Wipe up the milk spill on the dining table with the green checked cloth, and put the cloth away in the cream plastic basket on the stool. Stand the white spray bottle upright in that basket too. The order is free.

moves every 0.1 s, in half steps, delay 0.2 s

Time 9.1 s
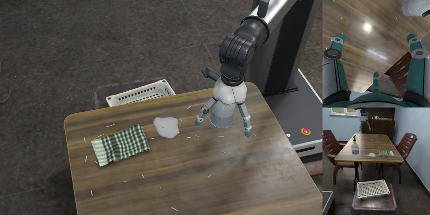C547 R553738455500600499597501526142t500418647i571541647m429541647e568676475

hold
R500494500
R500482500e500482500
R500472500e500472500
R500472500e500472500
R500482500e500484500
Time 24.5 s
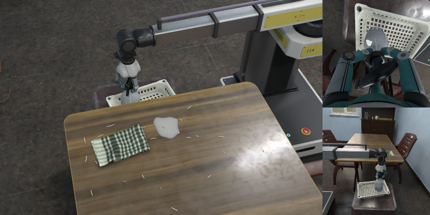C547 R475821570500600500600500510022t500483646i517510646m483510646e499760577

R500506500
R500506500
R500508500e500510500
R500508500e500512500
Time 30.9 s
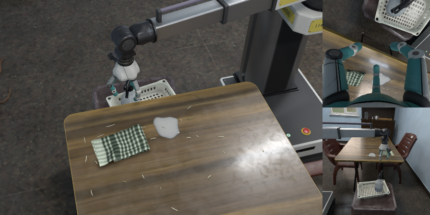C547 R476789529500600501598500521075t500454647i539523647m461523646e499727542

R505500390500492500500
R505500392500492500500
R505500392498492500500
R505500390498492500500
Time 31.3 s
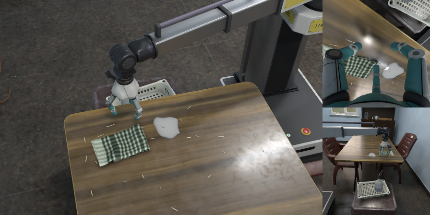C547 R477789506500600500596500526075t500454647i540523647m461523646e498727521

R505500394500492500500
R504500414500492500500
R504500436
R502500468
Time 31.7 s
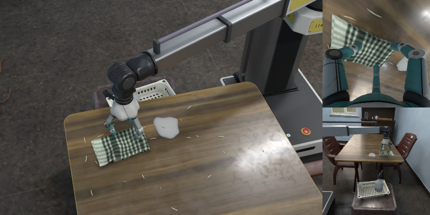C547 R478789483500600500595500532075t500454647i540523647m461523646e498727500

R501500488
hold
hold
R500500500
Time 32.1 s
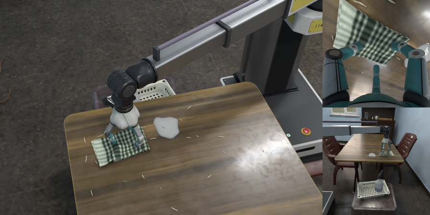C547 R478789477500600500594500533075t500454647i540523647m461523646e498727492

hold
hold
R500502500
R500504500
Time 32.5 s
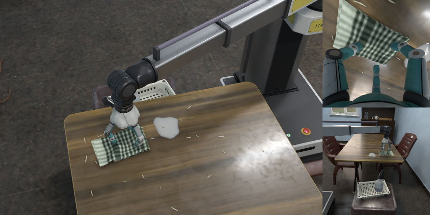C547 R478789477500600500594500533075t500454647i540523647m461523646e498727492

R500504500
R500504500
R500506500
R500508500
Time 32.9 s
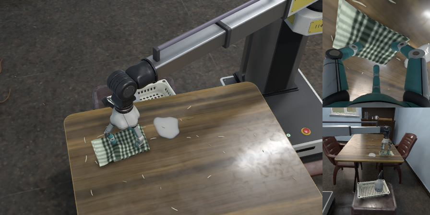C547 R478789477500600500594500533075t500454647i540523647m461523646e498728492

R500508500
R500508500
R500508500
R500508500
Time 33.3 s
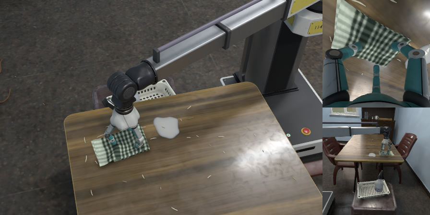C547 R478791477500600500594500533075t500454647i540523647m461523646e498729492

R502508500
R502510500
R500510500
R500512500
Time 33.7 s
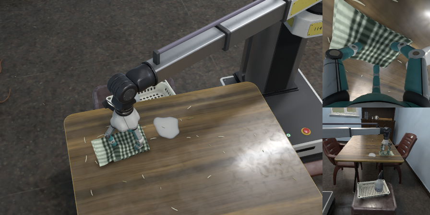C547 R478793477500600500594500533075t500454647i540523647m461523646e498731492

R500510500
R500510500
R500510500
R500512500
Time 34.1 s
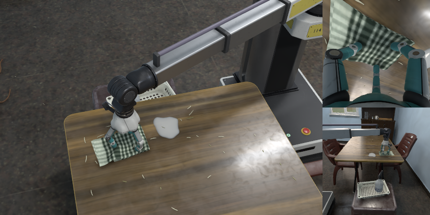C547 R478795477500600500594500533075t500454647i540523647m461523646e498733492

R500510500
R500510500
R500500500e500500500
Rm499500501
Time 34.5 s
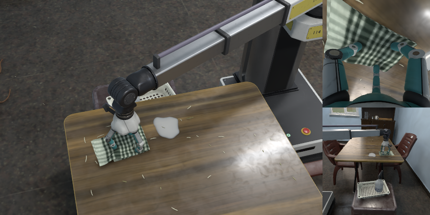C547 R478797477500600500594500533075t500454646i539523646m461523646e498735492

hold
hold
hold
Ri501500501
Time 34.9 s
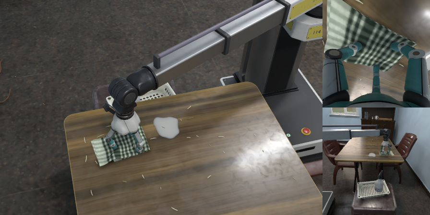C547 R478797477500600500594500533075t500454646i540523646m461523647e498735492

hold
Rm498500501
Ri501500500
Rm498501500
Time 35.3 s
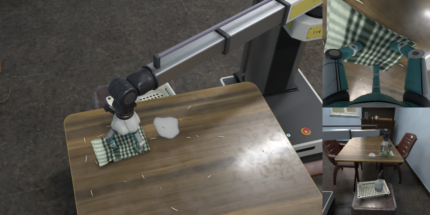C547 R478797477500600500594500533075t500454646i539523647m461523647e498735492

Rt500500501
hold
hold
hold
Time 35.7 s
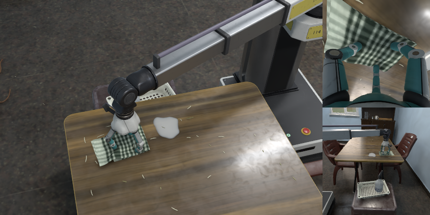C547 R478797477500600500594500533076t500454647i540523647m460523647e498735492

Rt500499500
hold
hold
hold
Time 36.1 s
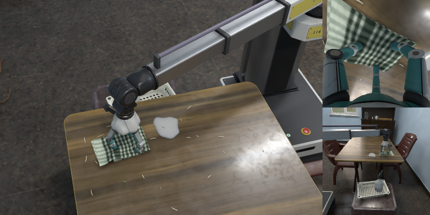C547 R478797477500600500594500533076t500454647i540523647m460523647e498735492

Ri502500500
hold
Rm500500501
Rt500501500i500499500
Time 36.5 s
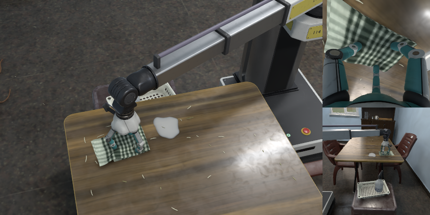C547 R478797477500600500594500533076t500454647i540523647m460523647e498735492

Rt500505500i496498500m504498500
Rm505497500
Rt500505500i495498500
Rt500505500i496498500m505497500
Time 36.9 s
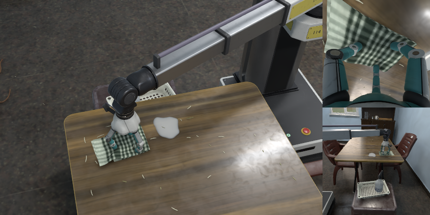C547 R478797477500600500594500533075t500455647i540522647m460523647e498735492

Rt500505500i496498500m505497500
Rt500506500i496498500m505497500
Rt500506500i496497500m505497500
Rt500506500i496497500m505497500
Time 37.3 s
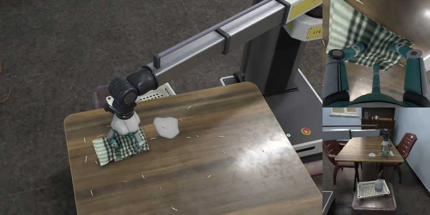C547 R478797477500600500594500533065t500460647i535520647m465520647e498735492

Rt500506500i496497500m505497500
Rt500506500i495498500m505497500
Rt500506500i495498500m505497500
Rt500506500i495498500m505497500
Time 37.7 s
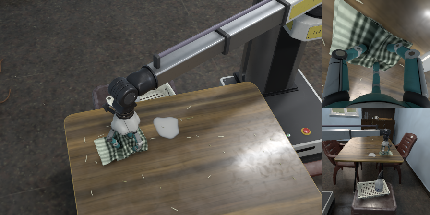C547 R478797477500600500594500533054t500466647i532518647m470517647e498735492

Rt500506500i496497500m505497500
Rt500505500i496497500m505497500
Rt500505500i496497500m505497500
Rt500505500i496498500m505497500
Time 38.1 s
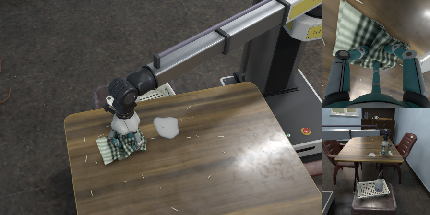C547 R478797477500600500594500533042t500473647i527515647m475514647e498735492

Rt500505500i495498500m505497500
Rt500505500i495498500m505497500
Rt500505500i496497500m505497500
Rt500505500i496497500m505497500
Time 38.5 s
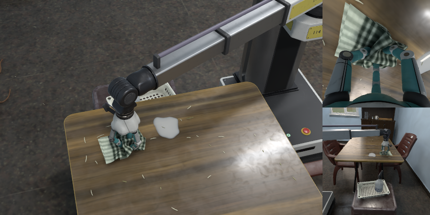C547 R478797477500600500594500533030t500479647i522513647m480511647e498735492

Rt500505500i496497500m505497500
Rt500505500i495497500m505497500
Rt500505500i495497500m505497500
Rt500505500i495497500m505497500
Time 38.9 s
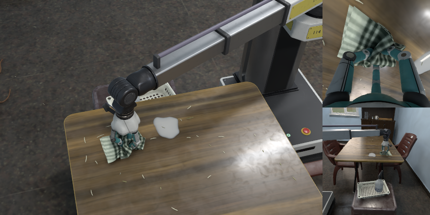C547 R478797477500600500594500533019t500485646i518510647m486508647e498735492

Rt500505500i495497500m505497500
Rt500503500i495497500
Rt500500499i494497499m501499499
Rt500504498i495498497m505497497
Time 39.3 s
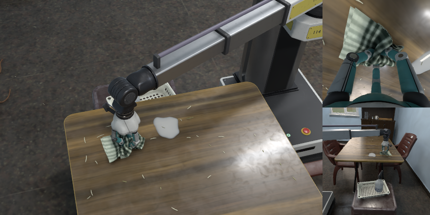C547 R478797477500600500594500533011t500488647i514508648m489506648e498735492

Rt500514493i484491490m517490489
Rt500522488i475486482m527485481
Rt500525485i470483477m531482475
Rt500524485
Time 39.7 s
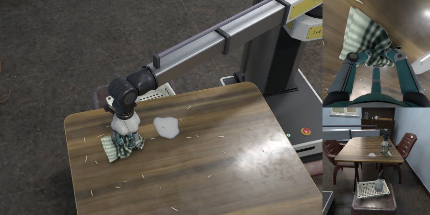C547 R478797477500600500594500533008t500490646i512507646m490506647e498735492

hold
hold
hold
R534500506
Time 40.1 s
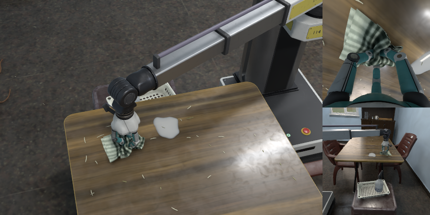C547 R478797477500600500594500533006t500491646i511506646m491507646e498735492

R569500514
R590500519
R588502521
R590500519
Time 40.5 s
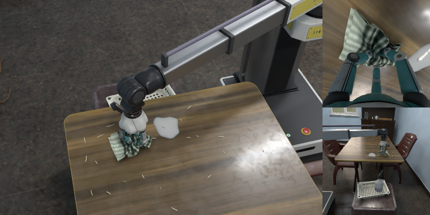C547 R487797479500600500594500533006t500491646i511506646m491506646e504735494

R590500519
R590500519
R590500521
R595502529
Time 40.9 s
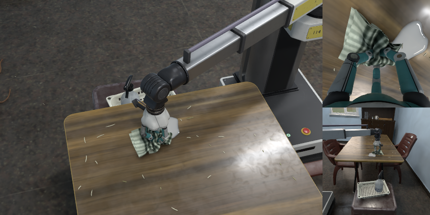C547 R505797483500600500594500533006t500491646i511506646m491506646e522735498

R598500542
R591500561
R573500577
R535500591
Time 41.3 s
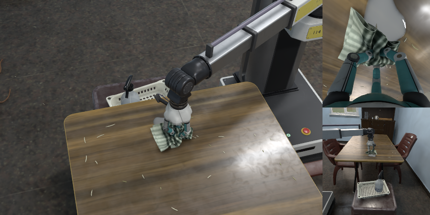C547 R521797488500600500594500533006t500491646i511506646m491506646e540735505

R497502590
R449502570
R414500542
R392500507
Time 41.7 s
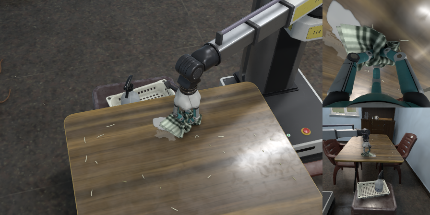C547 R529797506500600499594500533006t500491646i511506646m491507646e549735521

R392500479
R399502454
R411502435
R439500416
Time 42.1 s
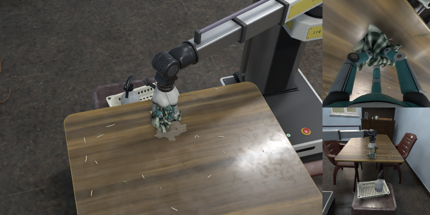C547 R509797507501600500594499533006t500491646i511506646m491507646e531735523

R471500406
R522500416
R566502439
R598500473
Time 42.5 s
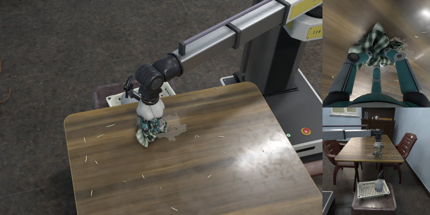C547 R499797491501600500594499533006t500491646i511506646m491507646e518735508

R606500505
R607500533
R598500554
R578500574
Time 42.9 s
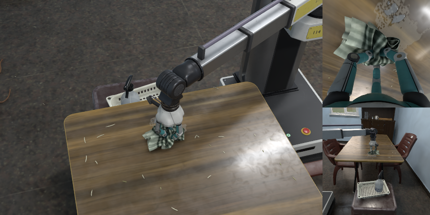C547 R517797487500600500594500533006t500491646i511506646m491507646e533735502

R552500589
R504500587
R459500574
R419502541
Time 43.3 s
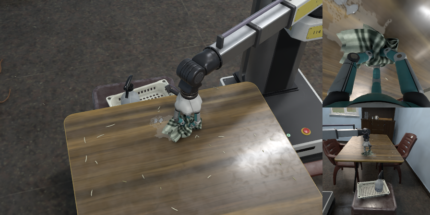C547 R531797502500600499594500533006t500491646i511506646m491507646e549735516

R398500510
R392502479
R396500457
R411500435
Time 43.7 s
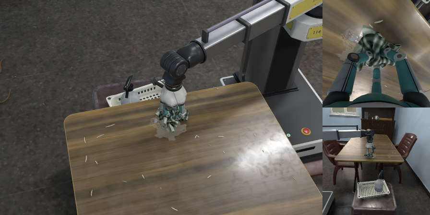C547 R515797509501600500594499533006t500491646i511506646m491507646e537735524

R429502419
R470502414
R511500421
R559500447
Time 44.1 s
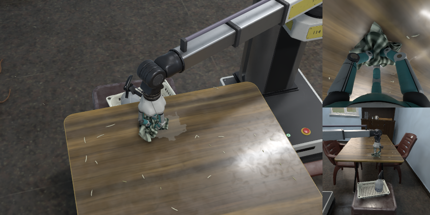C547 R499797496501600500594499533006t500491646i511506646m491507646e519735512

R591500479
R607500513
R605500535
R596500556
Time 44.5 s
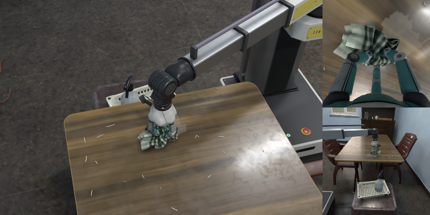C547 R511797487500600500594500533006t500491646i511506646m491507646e527735503

R582500570
R551500577
R513500574
R462502550
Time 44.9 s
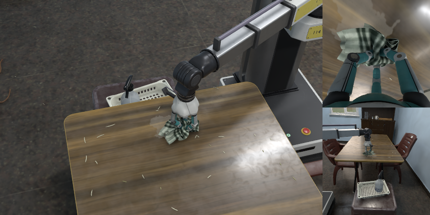C547 R529797498500600500594500533006t500491646i511506646m491507646e546735513

R423500521
R400502490
R395500469
R399500450
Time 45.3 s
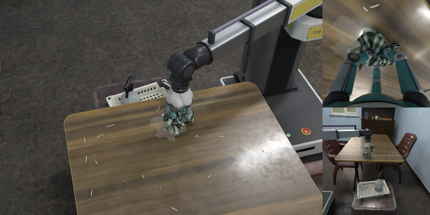C547 R521797507501600500594500533006t500491646i511506646m491507646e543735522

R407500439
R434502432
R464502433
R516500454
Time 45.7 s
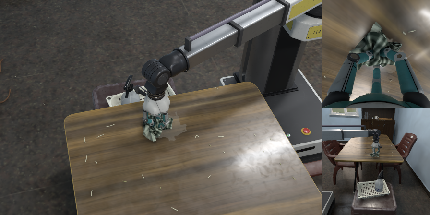C547 R501797497501600500594499533006t500491646i511506646m491507646e523735513

R559500479
R594500509
R598500526
R566500524
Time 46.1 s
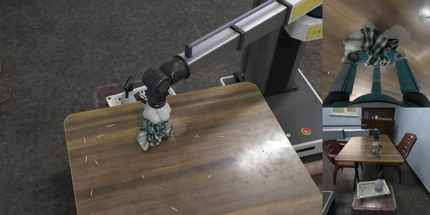C547 R506797490500600500594500533006t500491646i511506646m491507646e523735505

hold
hold
R502500500
hold
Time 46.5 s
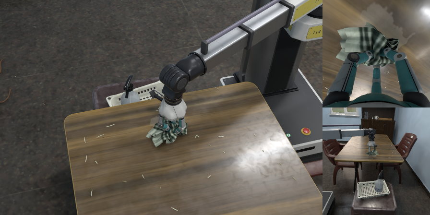C547 R517797493500600500594500533006t500491646i511506646m491507646e536735509

hold
hold
R502498500
R502486500e502486498
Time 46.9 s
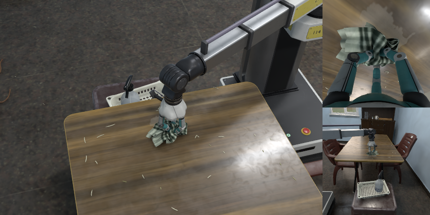C547 R517797493500600500594500533006t500491646i511506646m491507646e536735509

R502470500e502470498
R500452500e500458498
R500442500e500454498
R500440500e500452498
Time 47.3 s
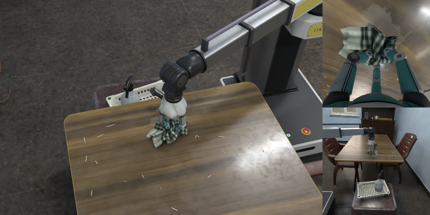C547 R517794493500600500594500533006t500491646i511506646m491507646e536732509

R500440500e500454498
R500440500e500454498
R500440500e500454498
R500448500e500454500
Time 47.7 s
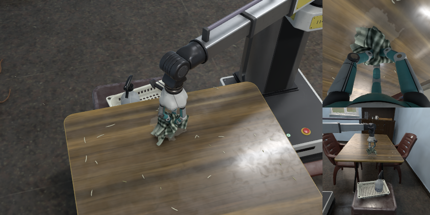C547 R517783493500600500594500533006t500491646i511506646m491507646e536722509

R500460500e500462500
hold
hold
hold
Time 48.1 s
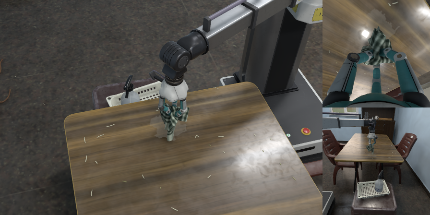C547 R517774493500600500594500533006t500491646i511506646m491507646e536713509

hold
hold
hold
R495500524500506500500
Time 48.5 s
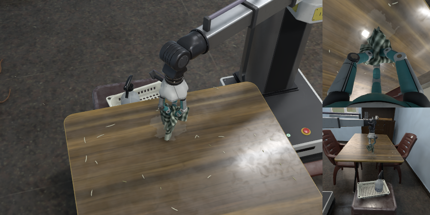C547 R517774493500600500594500533006t500491646i511506646m491507646e536713509

R492500553500512500500
R486500581500518500500
R483500595500520500500
R482500603500522500500
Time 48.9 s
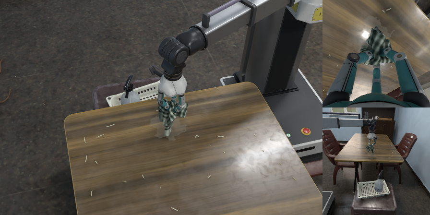C547 R516774500500600500596500528006t500491646i511506646m491507646e536712514

R481500605502524500500
R481500605502524500500
R479500604502524500500
R479500604500522500500
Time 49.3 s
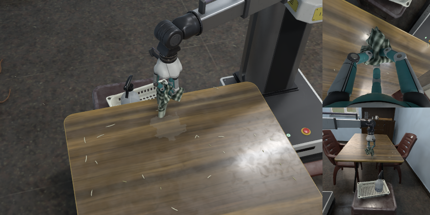C547 R513774521500600500599500512006t500491646i511506646m491507646e533712532

R482500603500522500500
R482500603500524500500
R482500603502524500500
R481500605502524500500
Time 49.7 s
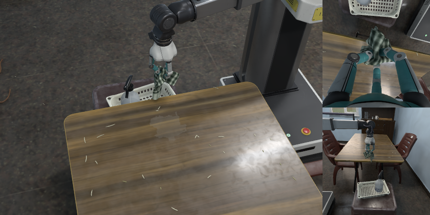C547 R509774543501600500600499495006t500491646i512506646m492507646e531712552

R481500605502522500500
R482500603500522500500
R480500598500522500500
R484500583502520502500
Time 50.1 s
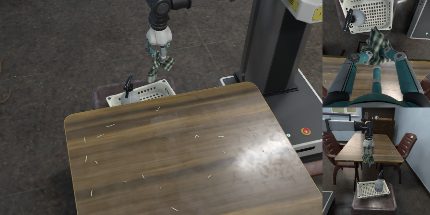C547 R505774565501600500598499479006t500491646i512505646m492507646e528712571

R489500561502514500500
R494500532
R497500512500502500500
hold
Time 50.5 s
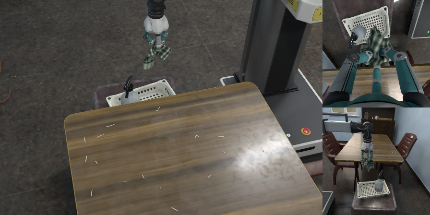C547 R502774580501600500594499467006t500491646i512505646m492507646e526712586

R502500498
hold
hold
hold
